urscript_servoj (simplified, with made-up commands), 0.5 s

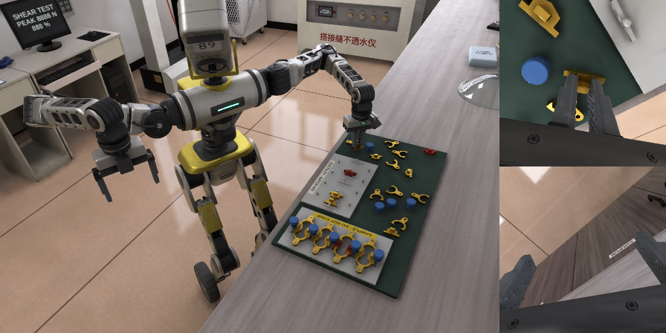R joints 12 114 14 117 -56 100 -149, 292 -362 297, 0 0 -100, 0 100 0, 110. L joints 101 113 -109 126 -99 86 -5, 236 451 54, 0 0 -100, -34 -94 0, 13. Torso joints 361. Base. Camera 1043 -392 881, -70 34 -63, 49 87 -8
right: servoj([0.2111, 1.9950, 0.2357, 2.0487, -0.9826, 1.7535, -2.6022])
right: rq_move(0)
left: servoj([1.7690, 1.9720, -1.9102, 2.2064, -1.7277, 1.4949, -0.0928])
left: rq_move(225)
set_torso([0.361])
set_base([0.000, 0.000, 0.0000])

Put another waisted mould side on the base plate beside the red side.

left: servoj([1.7501, 1.6985, -1.8653, 2.2284, -1.6596, 1.4948, -0.2932])
left: rq_move(255)
set_base([0.000, 0.000, -0.0003])
